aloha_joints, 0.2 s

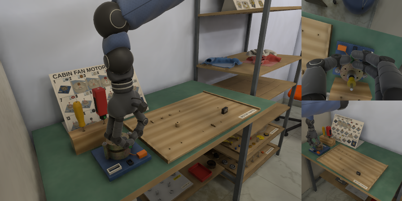R joints 89 13 -113 102 -68 -6 77, 651 63 97, 0 0 -100, -20 98 0, 0, tips 0 -13 159, 15 8 159, -15 12 161. Torso joints 902. Base. Camera 193 267 445, 78 -50 -39, -56 -82 -7
[1.552, 0.227, -1.969, 1.788, -1.186, -0.105, 1.347, 0.00, 0.000, -0.013, 0.159, 0.015, 0.008, 0.159, -0.015, 0.012, 0.161, 0.902, 0.000, 0.000, 0.000]

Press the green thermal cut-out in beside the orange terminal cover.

[1.526, 0.202, -1.991, 1.766, -1.162, -0.125, 1.236, 0.00, 0.000, -0.010, 0.157, 0.015, 0.008, 0.159, -0.015, 0.008, 0.159, 0.903, 0.000, 0.000, 0.000]
